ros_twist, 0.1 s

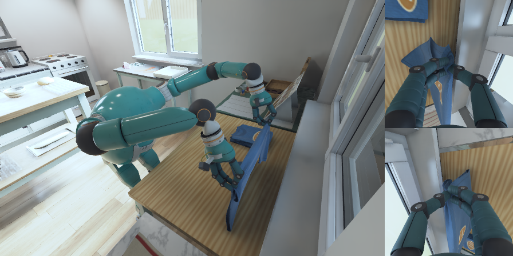R 707 -172 251, 44 -1 -90, -90 2 -44, 0, tips 0 -5 145, 12 6 145, -12 9 146. L 708 214 252, 43 0 -90, 90 -1 43, 0, tips 0 6 145, 12 -8 146, -12 -8 146. Base. Camera 815 -514 687, -48 68 -56, 83 55 -5

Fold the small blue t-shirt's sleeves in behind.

right_twist: {linear: {x: 0.038, y: -0.008, z: 0.095}, angular: {x: -0.07, y: -0.31, z: 0.00}}
right_gripper: {position: 0.000}
right_thumb: {thumb_x: 0.000, thumb_y: 0.000, thumb_z: 0.000}
right_index: {index_x: 0.000, index_y: 0.000, index_z: 0.000}
right_middle: {middle_x: 0.000, middle_y: 0.000, middle_z: 0.000}
left_twist: {linear: {x: 0.038, y: -0.001, z: 0.103}, angular: {x: -0.03, y: -0.21, z: -0.01}}
left_gripper: {position: 0.000}
left_thumb: {thumb_x: 0.000, thumb_y: 0.000, thumb_z: 0.000}
left_index: {index_x: 0.000, index_y: 0.000, index_z: 0.000}
left_middle: {middle_x: 0.000, middle_y: 0.000, middle_z: 0.000}
cmd_vel: {linear: {x: 0.000, y: 0.000}, angular: {z: 0.00}}
